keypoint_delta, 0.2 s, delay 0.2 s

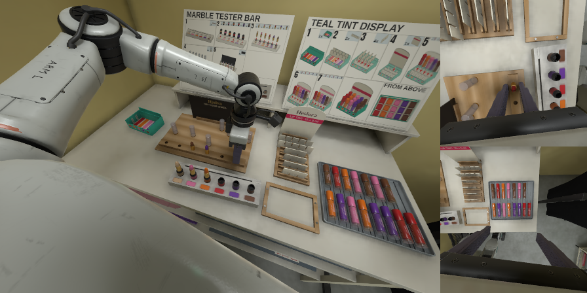R 438 205 86, 0 100 0, 88 0 -47, 128. L 62 440 330, 0 100 0, -26 0 -97, 30. Base. Head 28 49. Camera 1336, 0 76 65, 100 0 0

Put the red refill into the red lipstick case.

R500500500 L500506499506501523495501478 B500500500
